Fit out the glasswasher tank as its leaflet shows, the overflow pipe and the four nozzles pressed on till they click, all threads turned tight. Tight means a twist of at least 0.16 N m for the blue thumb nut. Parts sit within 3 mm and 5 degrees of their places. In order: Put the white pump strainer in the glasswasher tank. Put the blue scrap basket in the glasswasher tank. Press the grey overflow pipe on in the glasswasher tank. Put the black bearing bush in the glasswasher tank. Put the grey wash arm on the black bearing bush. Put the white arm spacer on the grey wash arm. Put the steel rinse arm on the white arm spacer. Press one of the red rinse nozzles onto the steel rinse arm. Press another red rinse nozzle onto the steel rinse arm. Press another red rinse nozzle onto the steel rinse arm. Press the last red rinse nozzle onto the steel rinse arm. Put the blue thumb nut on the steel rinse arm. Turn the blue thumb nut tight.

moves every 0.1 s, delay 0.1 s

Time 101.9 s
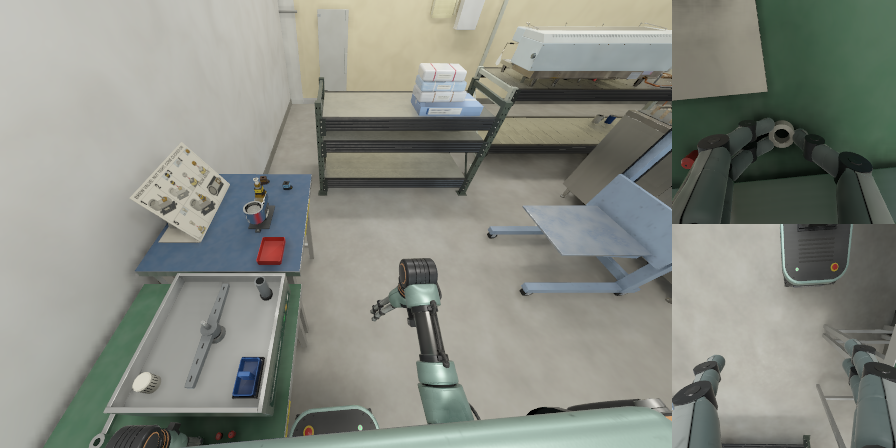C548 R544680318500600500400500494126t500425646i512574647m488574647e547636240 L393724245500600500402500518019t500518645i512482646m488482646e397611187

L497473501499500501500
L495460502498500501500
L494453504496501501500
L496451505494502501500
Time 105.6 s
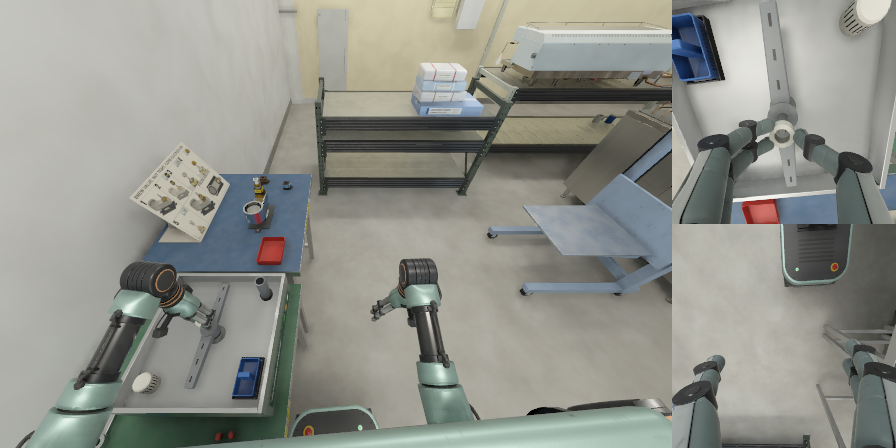C548 R544680318500600500400500494126t500425646i512574647m488574647e547636240 L399670309500600500402500518019t500518645i512482646m488482646e394624231

L501511499
L501513499
L501514499
L501514499
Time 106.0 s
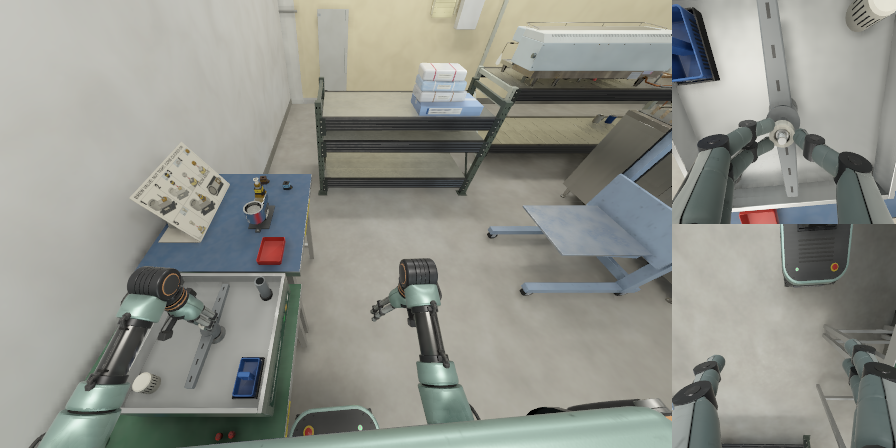C548 R544680318500600500400500494126t500425646i512574647m488574647e547636240 L399675309500600500402500518019t500518645i512482646m488482646e396625231

L500510499
L500506499
L501502499
hold
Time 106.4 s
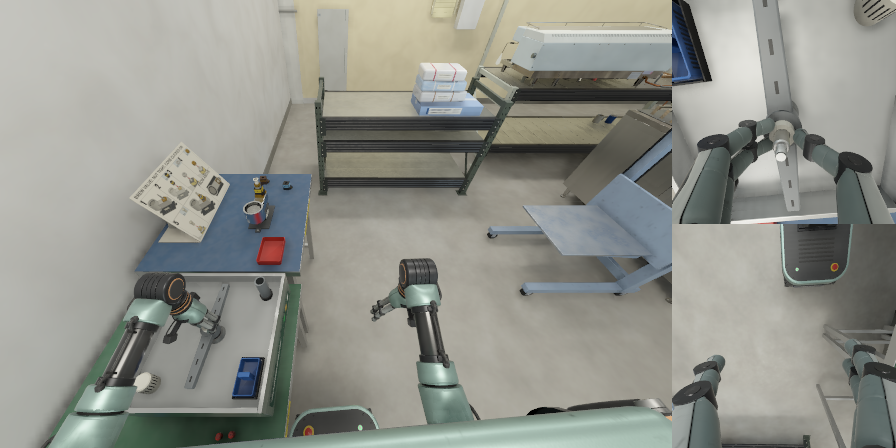C548 R544680318500600500400500494126t500425646i512574647m488574647e547636240 L399680309500600500402500518019t500518645i512482646m488483646e398627230

hold
Lt500493498i500506498m500505498
Lt500498499i500502499m500502499
Lt500501500i500499500m500499500
Lt500502500i500498500m500498500
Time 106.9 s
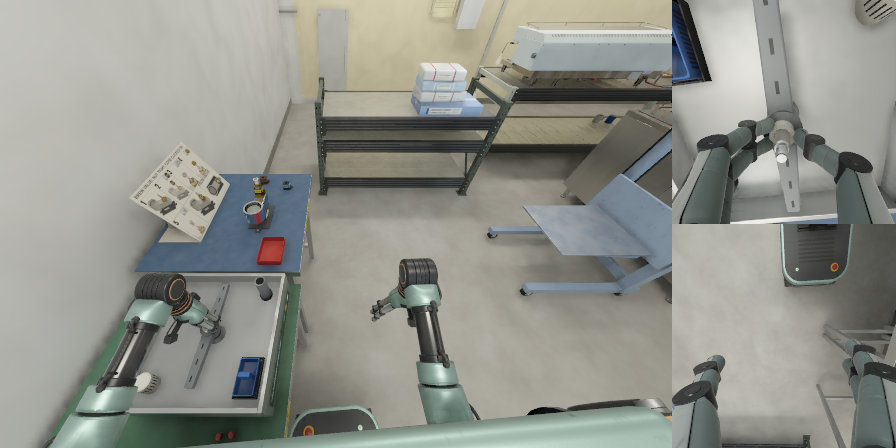C548 R544680318500600500400500494126t500425646i512574647m488574647e547636240 L399680309500600500402500518021t500519645i512481646m488482646e399627230

Lt500503500i500497500m500497500
Lt500504500i500496500m500496500
Lt500509500i500492500m500492500
Lt500507500i500494500m500491500
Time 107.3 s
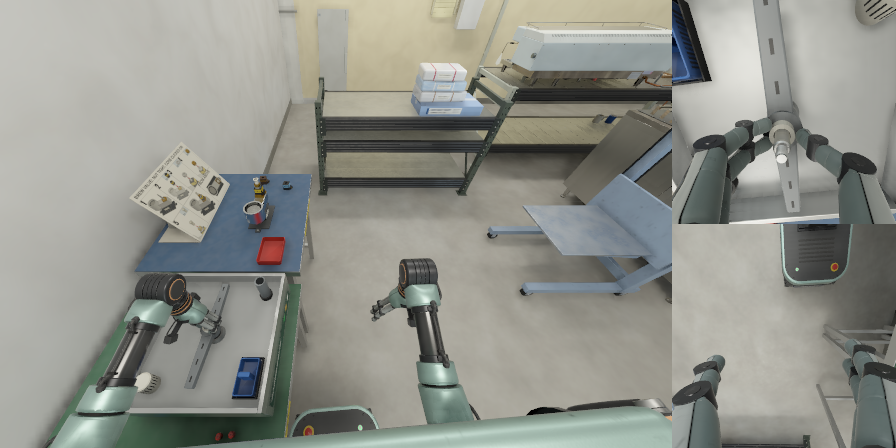C548 R544680318500600500400500494126t500425646i512574647m488574647e548636240 L399680309500600500402500518029t500524645i512477646m488478646e399627230

Lm500491500
hold
Lm500499500
Lm500502500
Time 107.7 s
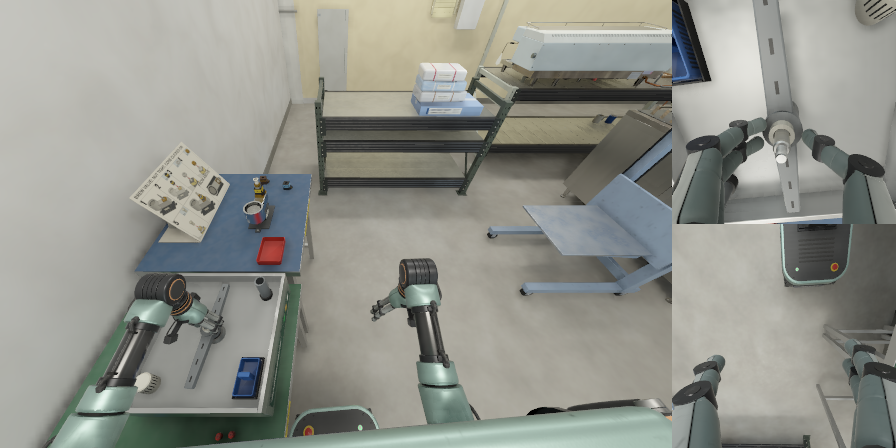C548 R544680318500600500400500494126t500425646i512574647m488574647e547636240 L399681309500600500402500518039t500528645i512473646m488472646e399627230

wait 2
L501485499t500509500i500491500m500492500
L501470497
L501463487499501501500
L500467473t500503500
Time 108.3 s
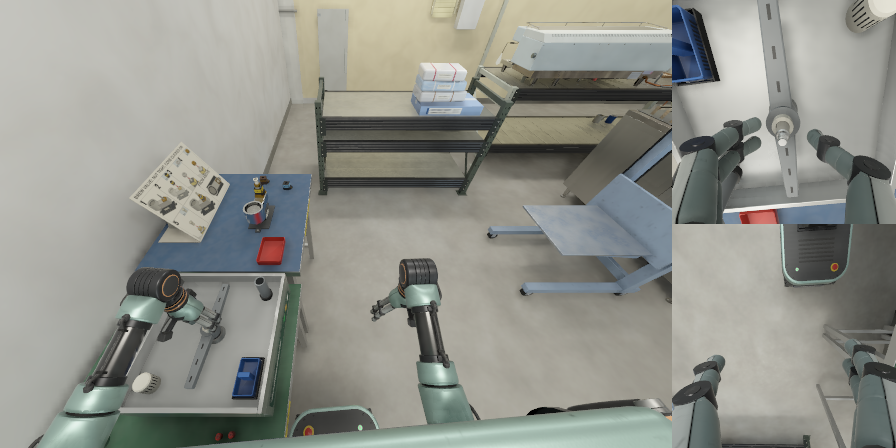C548 R544680318500600500400500494126t500425646i512574647m488574647e547636240 L399670307499600499402499519054t500536645i512465646m488465646e393623229

L498483459497500501500
L496500449496500501500
L496509445495501502500
L495512445494501502500
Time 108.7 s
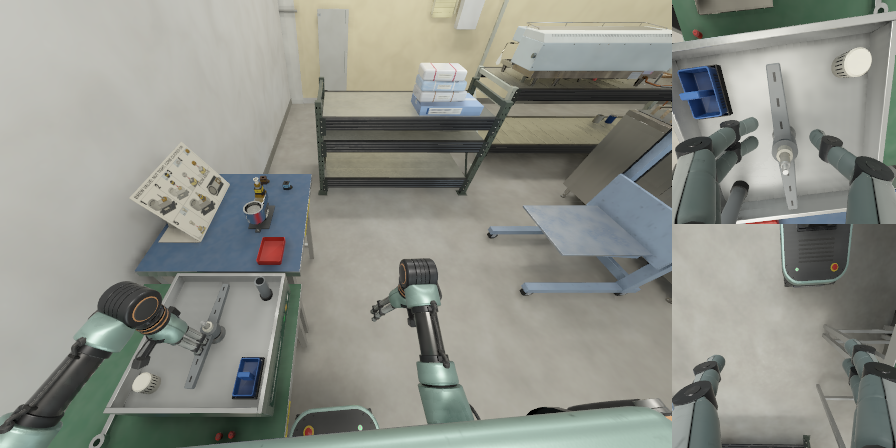C548 R544680318500600500400500494126t500425646i512574647m488574647e548636240 L398668287496600494402498519056t500537645i512464646m488464646e376607215

L495513447494500502500
L493514448494500502500
L491517449493500502500
L487520450493500502500
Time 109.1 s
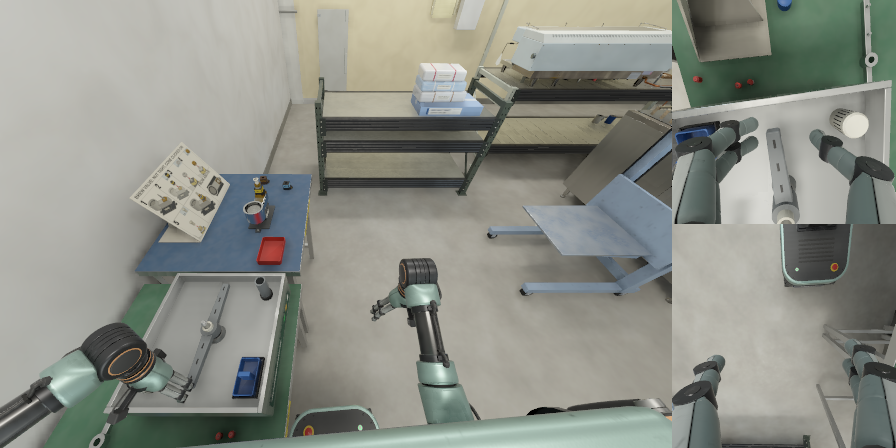C548 R544680318500600500400500494126t500425646i512574647m488574647e548636240 L395674267493599487402496520056t500537645i512464646m488464646e366588210

L480524456495499502500
L473527465497498501500
L465530476500497500500
L459531484502496499500
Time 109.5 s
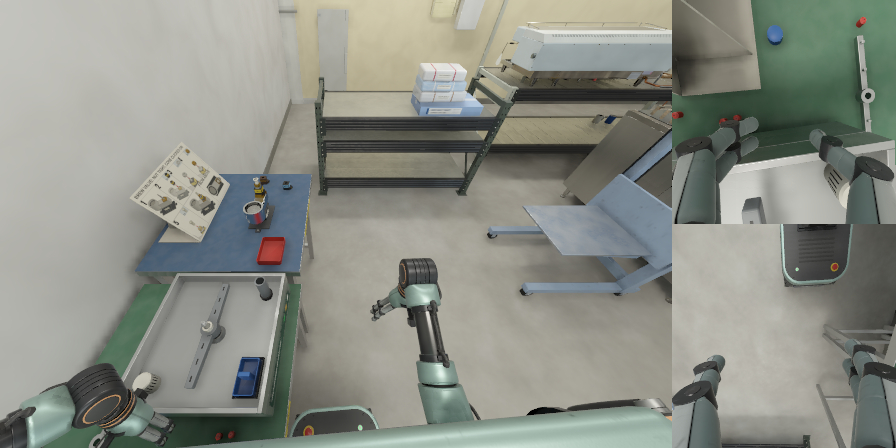C548 R544680318500600500400500494126t500425646i512574647m488574647e548636240 L382687249492598481402495518056t500537645i512464646m488464646e360572214

L454529490504495498500
L453526494505495498500
L450524495506495499500
L450522495506495499500
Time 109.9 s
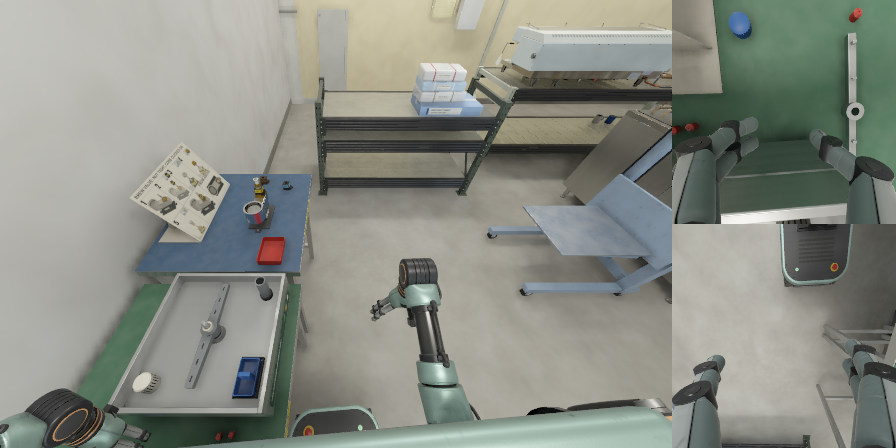C548 R544680318500600500400500494126t500425646i512574647m488574647e548636240 L362700246496599487400498510056t500537645i512464646m488464646e362577208

L449520496506495499500
L449519497506494500500
L454517498506495500500
L461515499505495500500
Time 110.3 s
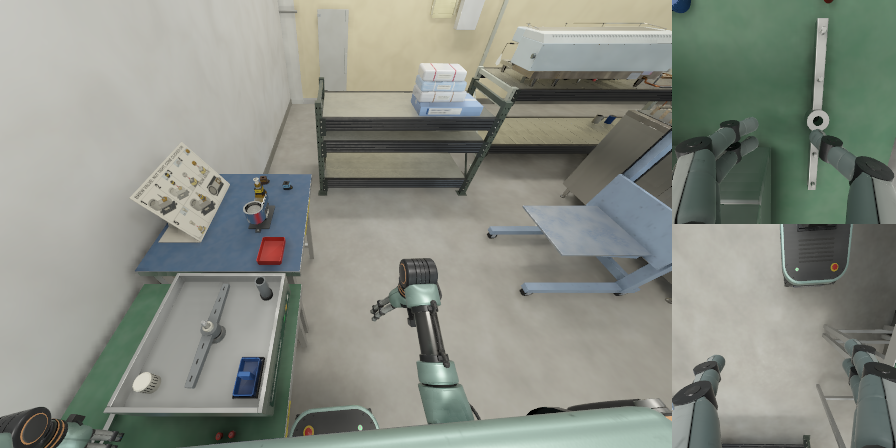C548 R545680318500600500400500494126t500425646i512574647m488574647e548636241 L340708246499600495400499501056t500537645i512464646m488464646e368589205

L471513499505496500500
L481510499504497500500
L491505499
hold
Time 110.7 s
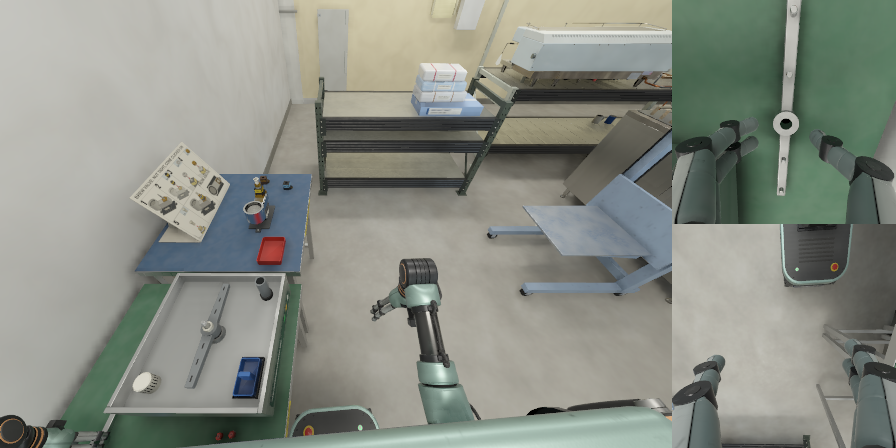C548 R545680318500600500400500494126t500425646i512574647m488574647e548636240 L331713246500600500400500496056t500537645i512464646m488464646e372597208

hold
hold
hold
L500505500t500499500m500501500
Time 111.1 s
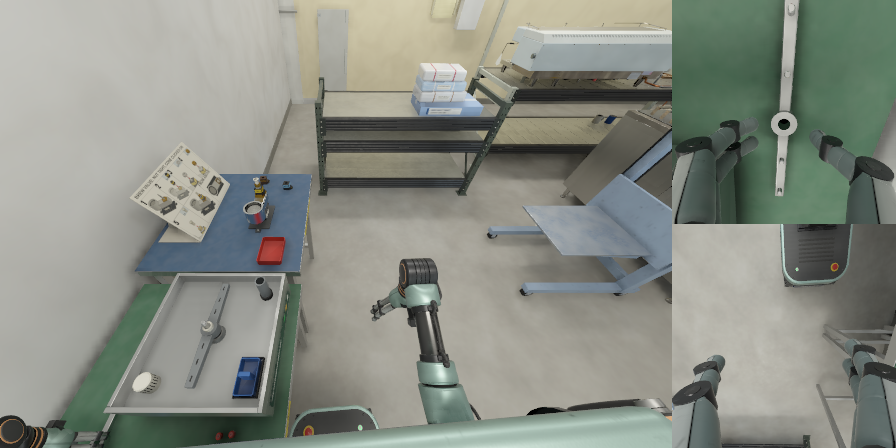C548 R545680318500600500400500494126t500425646i512574647m488574647e548636240 L331713246500600500400500497056t500537645i512464646m488464646e372598208

L500513500t500492499i500506500m500506500
L500517500500501500500t500497500i500503500m500503500
L501518499t500493499i500506500m500505500
L501514499t500484496i500513498m500513498
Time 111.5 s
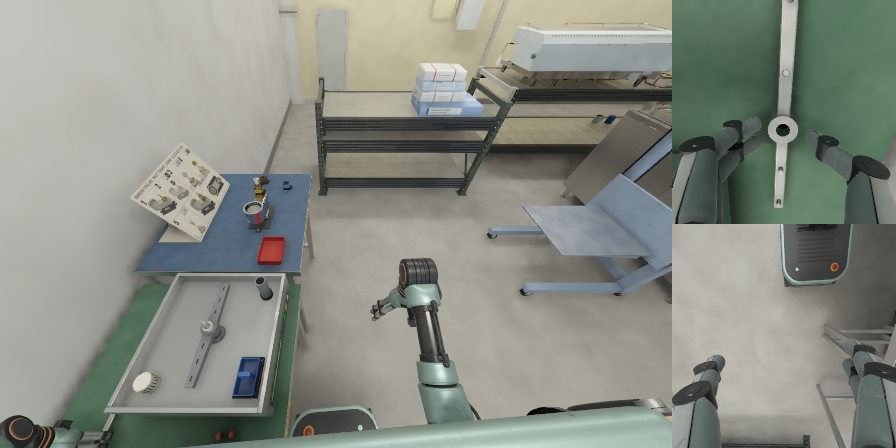C548 R545680318500600500400500494126t500425646i512574647m488574647e548636240 L330720246500600500400500498048t500532645i512468646m488467646e376606213

L501509499t500496500i500503500m500503500
Lt500504502i500498501m500498501
L502500499t500511502
Lt500507501
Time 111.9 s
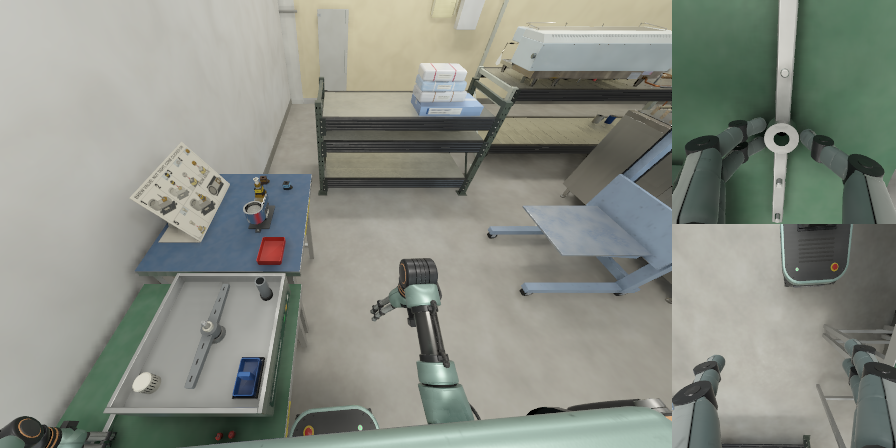C548 R545680318500600500400500494126t500425646i512574647m488574647e548636240 L330723246500600500400500497043t500530645i512470647m488470647e378608215

hold
Lt500495500i500505500m500505500
Lt500488500i500512500m500513500
Lt500488500i500512500
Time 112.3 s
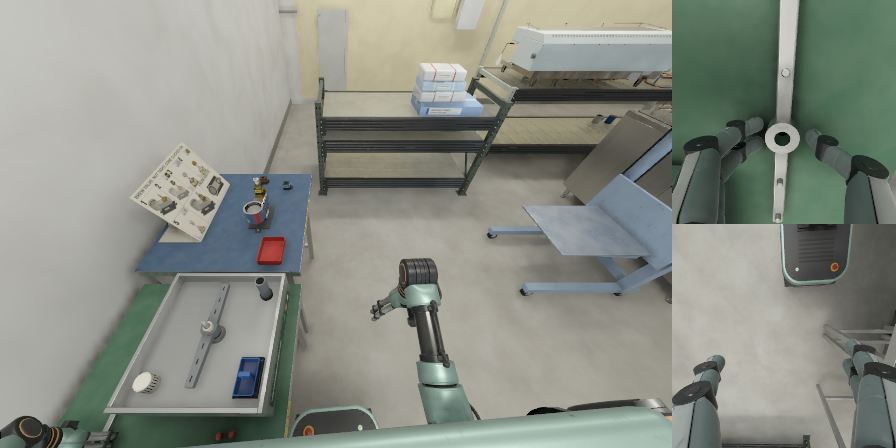C548 R545680318500600500400500494126t500425646i512574647m488574647e548636240 L330723246500600500400500497043t500531645i512471647m488471647e378608215

Li500507500m500508500
Lt500497499i500503499m500503499
L500499499t500491496i500507497m500507497
Lt500485494i500512495m500512495
Lm500511496
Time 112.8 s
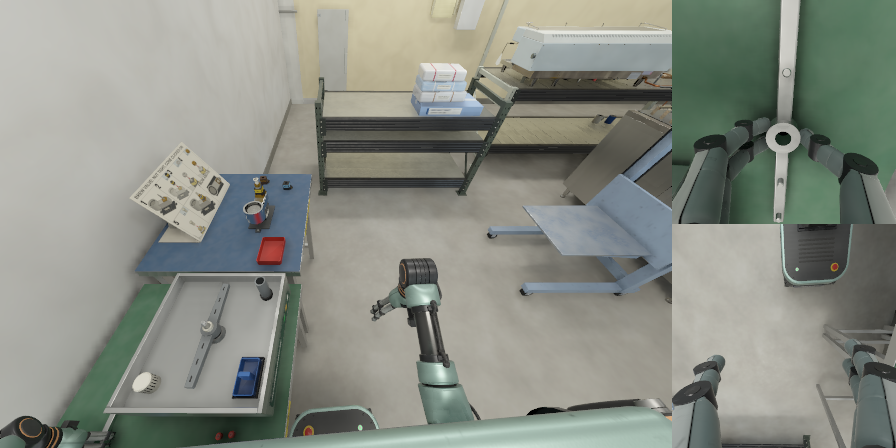C548 R545680318500600500400500494126t500425646i512574647m488574647e548636240 L330723246500600500400500497029t500524645i512478647m488478647e378608215

Lt500484494i500513496m500513496
Lm500512496
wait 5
L502497499
hold
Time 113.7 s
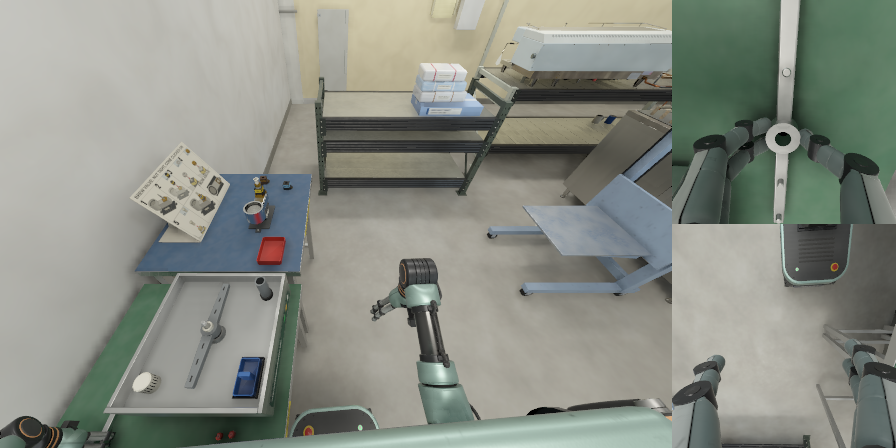C548 R545680318500600500400500494126t500425646i512574647m488574647e548636240 L330723246500600500400500497028t500523645i512478646m488479646e378608214

L501498499
hold
L501496500
L499484501
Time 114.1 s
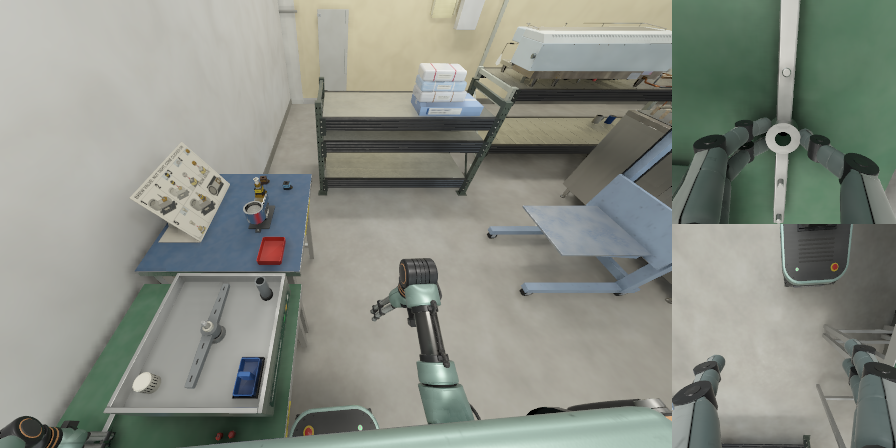C548 R545680318500600500400500494126t500425646i512574647m488574647e548636240 L331722246500600500400500497028t500523645i512478646m488479646e378608214

L498471504
L498460515499500499500
L498455526
L500454535499500499500
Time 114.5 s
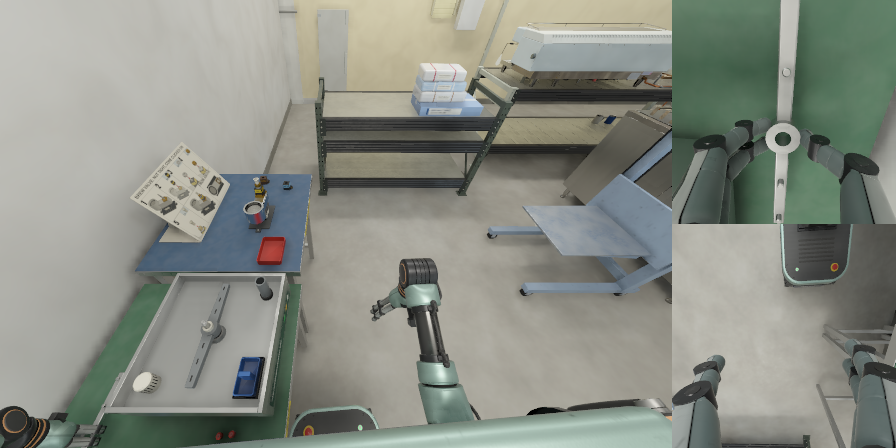C548 R545680318500600500400500494126t500425646i512574647m488574647e548636241 L329707253500600499400500497028t500523645i512478646m488479646e369595211

L505458537
L509460538499501499500
L514461538
L518463537499500500500
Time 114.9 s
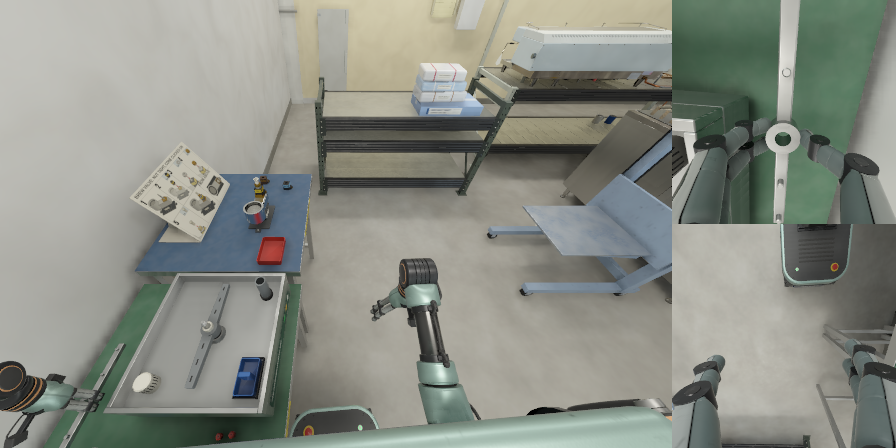C548 R545680318500600500400500494126t500425646i512574647m488574647e548636240 L333690269501600498400501498028t500523645i512478646m488479646e362581216

L523465536
L529469535500501500500
L536472534
L542477530
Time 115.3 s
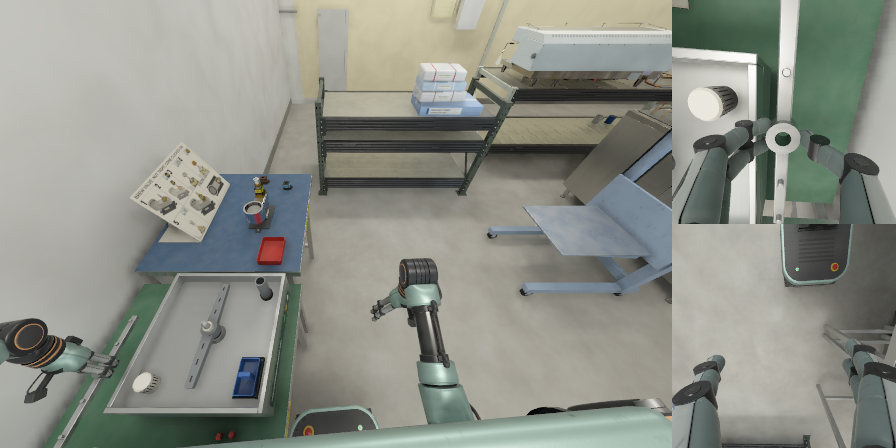C548 R545680318500600500400500494126t500425646i512574647m488574647e548636240 L345677285501600497400501499028t500523645i512478646m488479646e359574222

L544480527
L547482525501501500500
L548483523
L550482522501501500500
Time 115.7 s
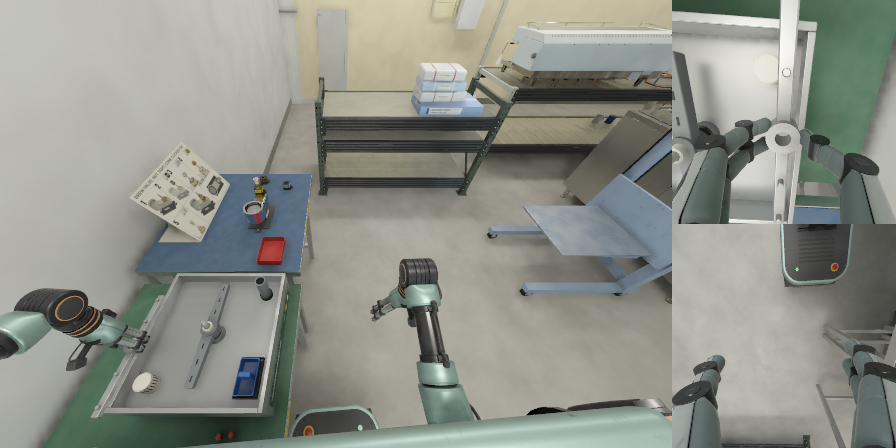C548 R545680318500600500400500494126t500425646i512574647m488574647e548636240 L364670296500600497400500500028t500523645i512478646m488479646e363586222

L550482521502501500500
L549483519
L551485518
L547490515501500500500
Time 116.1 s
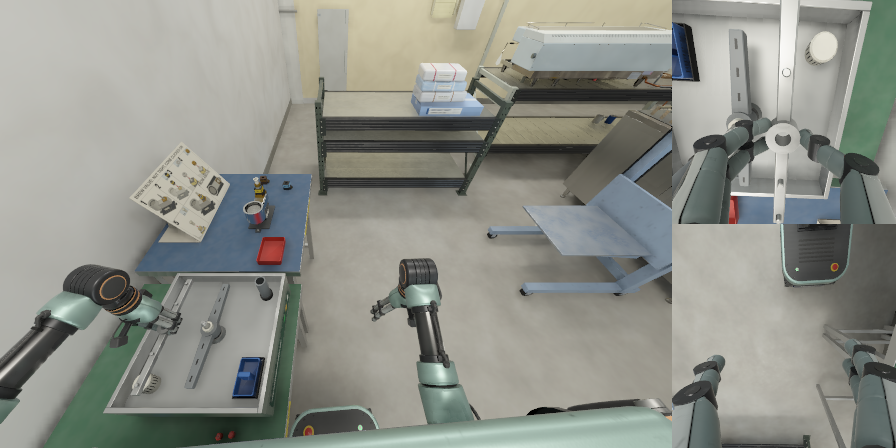C548 R545680318500600500400500494126t500425646i512574647m488574647e548636240 L386663305500600499400500501028t500523645i512478646m488479646e375607227

L542495512
L531502508
L520506504
L511505500
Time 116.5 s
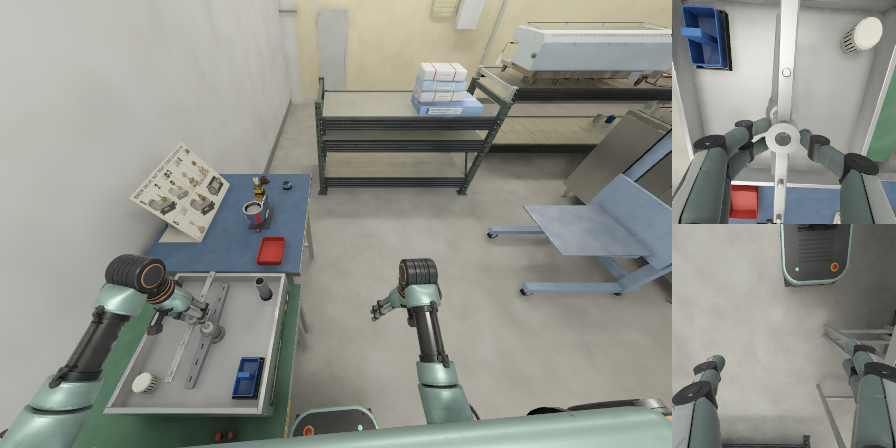C548 R544680318500600500400500494126t500425646i512574647m488574647e547636240 L399663309500600500400500500028t500523645i512478646m488479646e390621232

hold
hold
hold
hold
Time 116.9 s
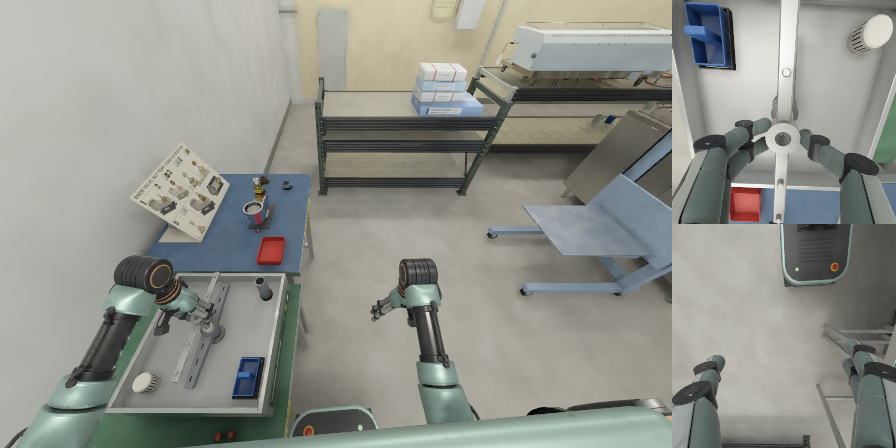C548 R544680318500600500400500494126t500425646i512574647m488574647e548636240 L400664309500600500400500500028t500523645i512478646m488479646e392622232

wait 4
L500499499
hold
hold
hold
L500501498501500499500
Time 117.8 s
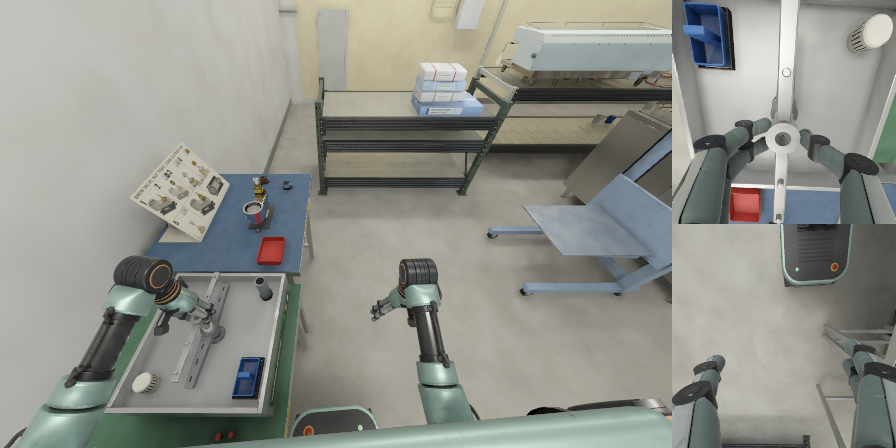C548 R544680318500600500400500494126t500425646i512574647m488574647e548636240 L400664309500600500400500500028t500523645i512478646m488479646e391622232

L500504498501500498500
L500506498
L500506499500500499500
L501506499
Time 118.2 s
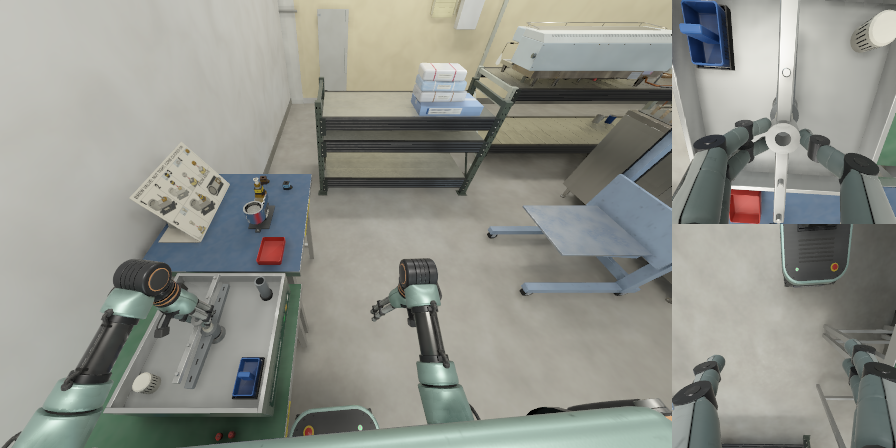C548 R544680318500600500400500494126t500425646i512574647m488574647e548636240 L400667309502600500400502500028t500523645i512478646m488479646e391622231

L501506499
L501508499
L501510499
L501513499
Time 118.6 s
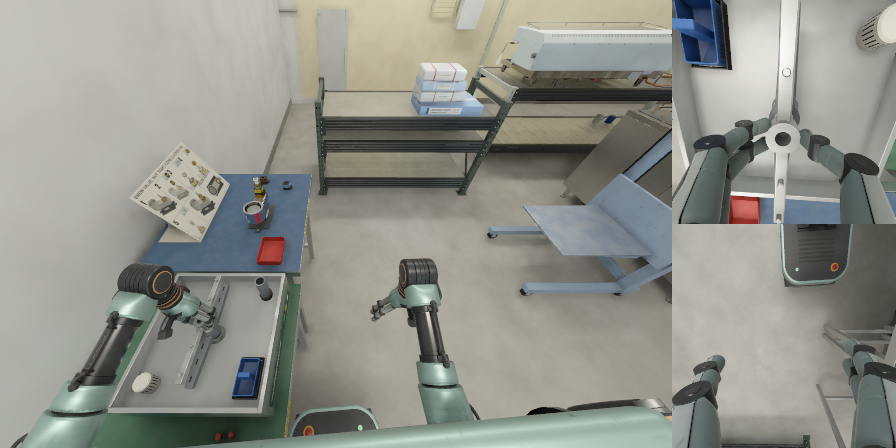C548 R544680318500600500400500494126t500425646i512574647m488574647e548636240 L400671309503600500400503500028t500523645i512478646m488479646e393623230

L501514499
L501510499
L501506499
hold
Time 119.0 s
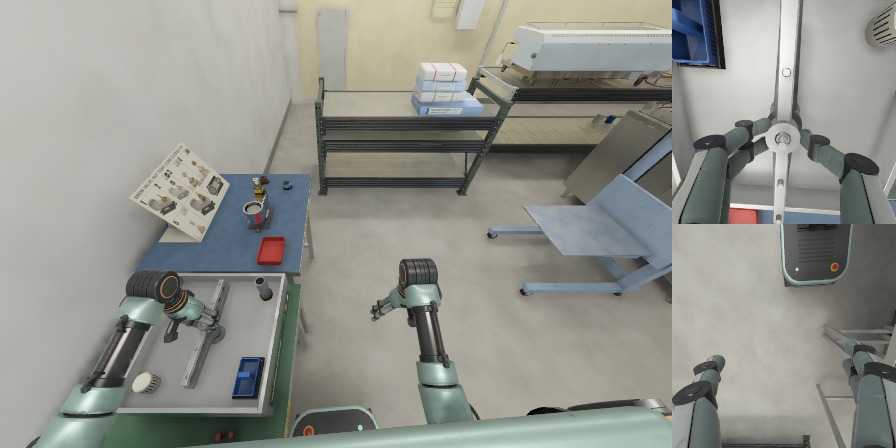C548 R544680318500600500400500494126t500425646i512574647m488574647e548636240 L400676309503600500400503500028t500523645i512478646m488479646e395625230

hold
L501501499t500488496i500510497m500509497
Lt500496499i500503499m500503499
Lt500501500i500499500m500499500
Lt500502500i500498500m500498500
Lt500503500i500497500m500497500
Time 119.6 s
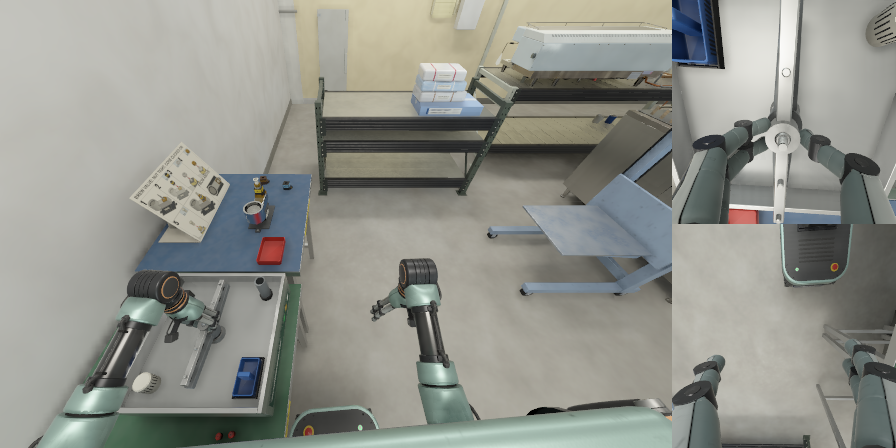C548 R544680318500600500400500494126t500425646i512574647m488574647e547636240 L400677309502600500400502500030t500524645i512477646m488477647e395625230

Lt500504500i500496500m500496500
Lt500508500i500493500m500492500
Lt500506500
hold
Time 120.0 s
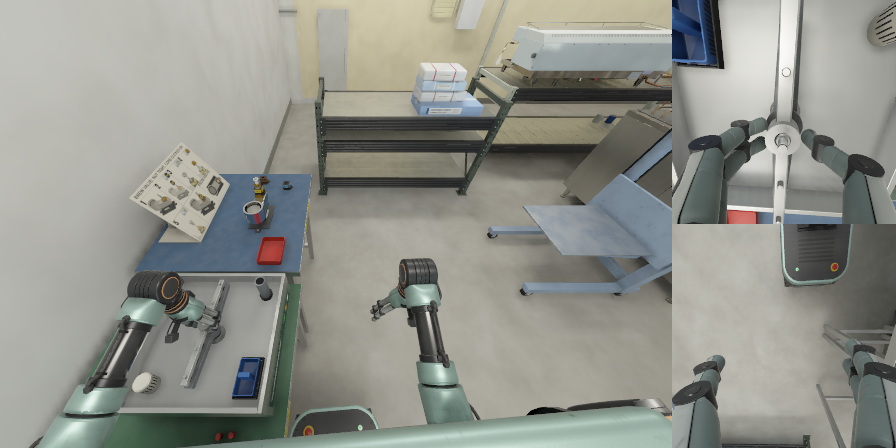C548 R544680318500600500400500494126t500425646i512574647m488574647e548636240 L400677309503600500400503500042t500530645i512472647m488472647e396625230

Li500498500m500498500
hold
Lt500500501
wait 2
L500485499t500495500i500505500m500505500
L501472496
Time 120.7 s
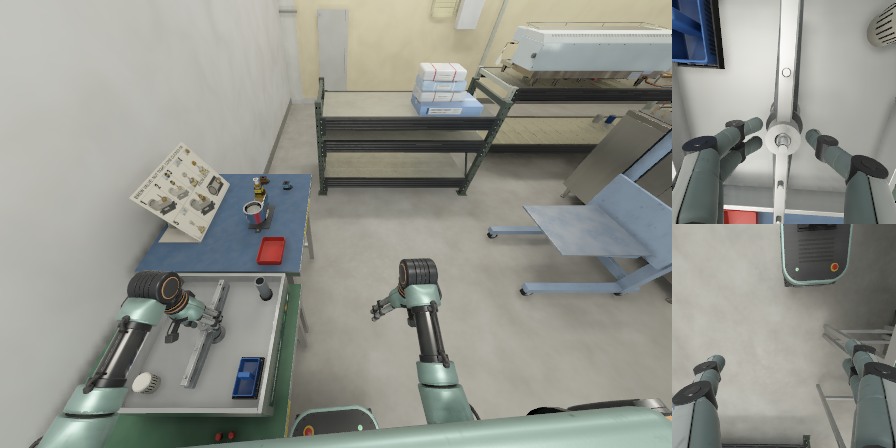C548 R544680318500600500400500494126t500425646i512574647m488574647e548636240 L400677309503600500400503500047t500533646i512469647m488468647e396625230

L502470481499500501500t500494500i500505500m500505500
L503477463498501502500t500495500i500505500m500505500
L503485452497501503500t500497500i500502500m500502500
L503492446496500503500t500492498i500506499m500506499
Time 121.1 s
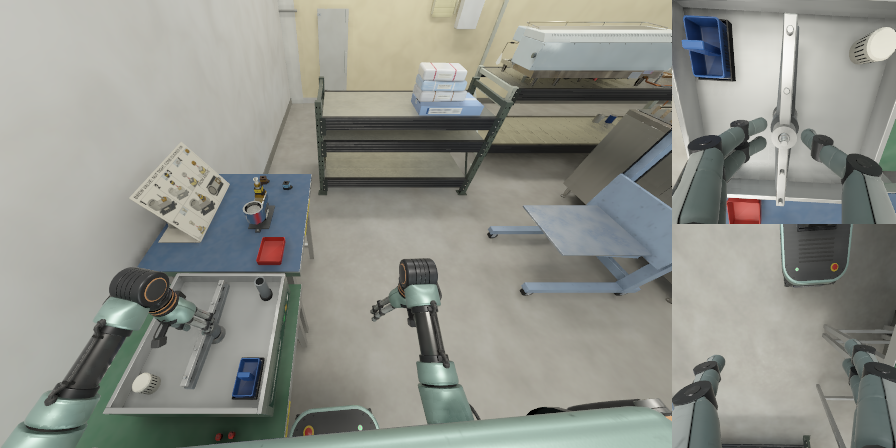C548 R544680318500600500400500494126t500425646i512574647m488574647e547636240 L400665299500600499400500501034t500526646i512475647m488475647e381613220

L503499446496500502500t500497500i500501500m500502500
L502504447495500502500t500493498i500505499m500505499
L500509449495500503500t500503501i500499501m500500501
L499512452496500503500m500499500
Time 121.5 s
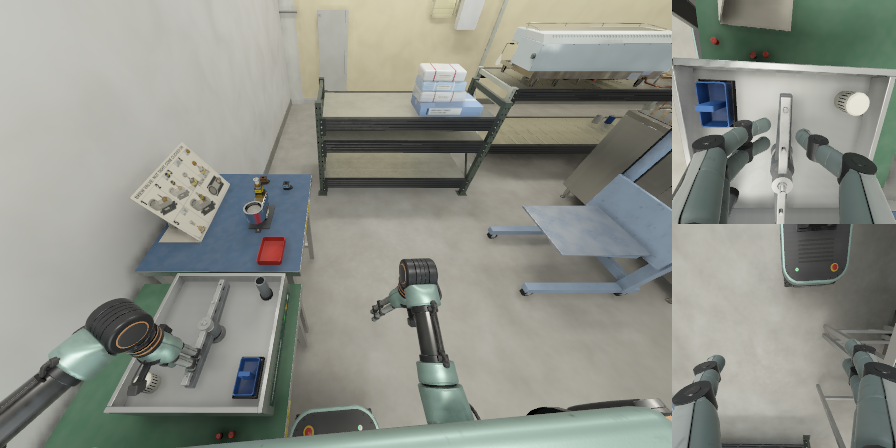C548 R544680318500600500400500494126t500425646i512574647m488574647e548636241 L401666276495600493400496501025t500520645i512479646m488478646e364587213

L497516459497499502500t500504501
L495519466i500499500m500499500e483445542
L496516476499499499500e491465534
L500507489e498489513
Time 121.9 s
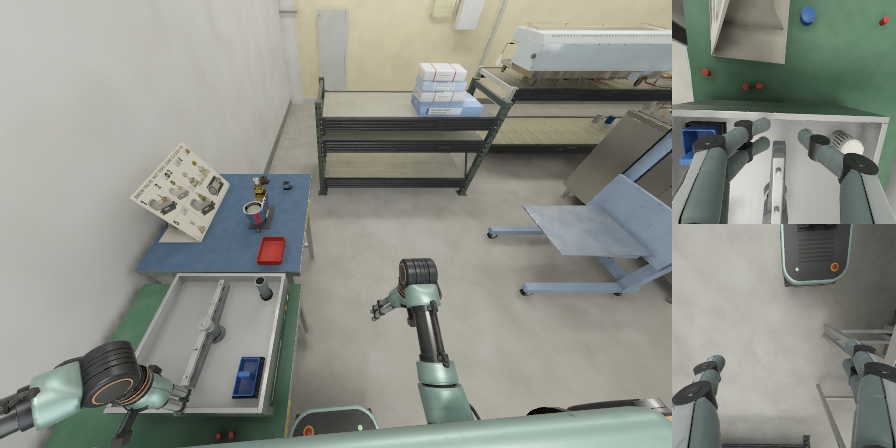C548 R544680318500600500400500494126t500425646i512574647m488574647e548636240 L399673259493599489400493501030t500524646i512477647m488477646e357564226

Le500500502
hold
hold
L494506490497500501500t500503500i500497500m500497500
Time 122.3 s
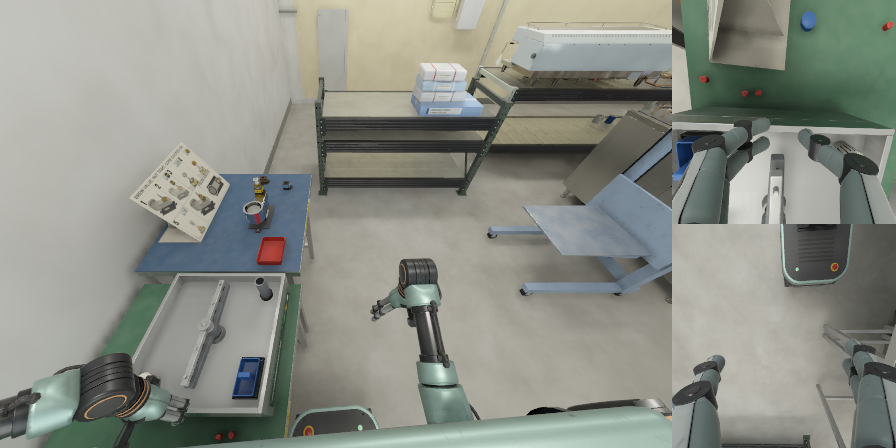C548 R544680318500600500400500494126t500425646i512574647m488574647e548636240 L399675258494599489400494500030t500524646i512477647m488477646e357564226

L486515481495499501500
L479523474494498500500
L472528471495497500500
L467532473497496499500
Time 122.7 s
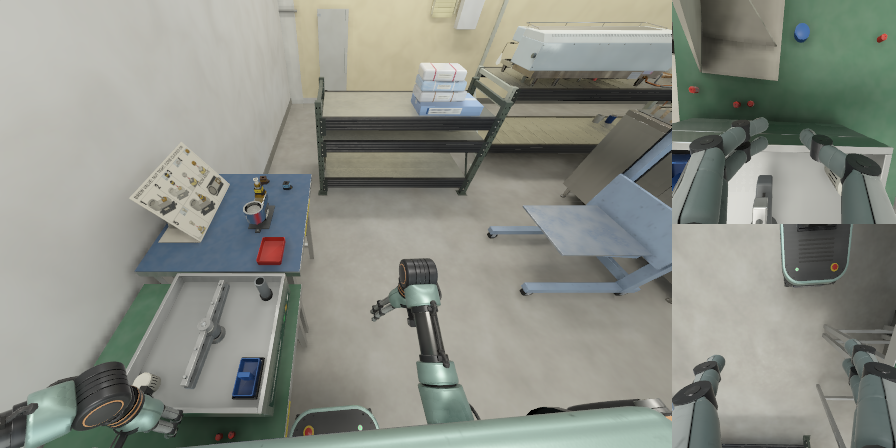C548 R544680318500600500400500494126t500425646i512574647m488574647e548636240 L391682250494598482400493499035t500527646i512474647m488474647e359569217

L464533477499496498500
L463531479501496498500
L462529478502495499500
L461526476503495499500
